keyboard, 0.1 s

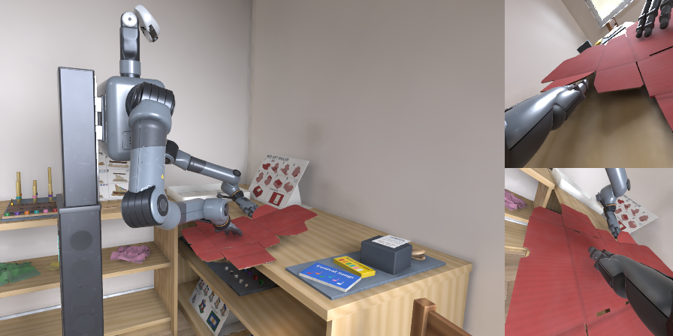R -94 472 1225, 3 100 8, 26 -9 96, 29, tips 59 103 74, 33 143 96, 6 155 98, -22 145 96. L 3 477 1569, 18 98 -13, -80 22 56, 28, tips 58 -103 74, 33 -142 98, 6 -153 101, -22 -141 101. Base. Camera 1216, 0 13 99, 100 -3 0

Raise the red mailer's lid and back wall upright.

R> x1 L> a1 r6 s1 e1 x1
